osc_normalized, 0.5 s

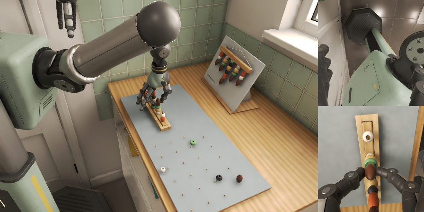R 277 -474 108, -1 2 -100, -57 82 3, 14, tips 0 -17 144, 23 80 144, 0 14 145, -23 80 144. L 226 -169 411, -22 3 -98, -82 -55 17, 126, tips 0 76 145, 23 -74 147, 0 -74 147, -23 -74 147. Camera -516 -631 728, 77 15 -63, 20 -98 1

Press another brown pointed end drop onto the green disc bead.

[0.001, 0.001, -0.041, 0.000, 0.000, 0.000, 1.00, 0.000, 0.015, -0.005, 0.000, -0.019, 0.010, 0.000, -0.012, -0.013, 0.000, -0.023, 0.014, 0.000, 0.000, 0.000, 0.000, 0.000, 0.000, -1.00, 0.000, 0.000, 0.000, 0.000, 0.000, 0.000, 0.000, 0.000, 0.000, 0.000, 0.000, 0.000]
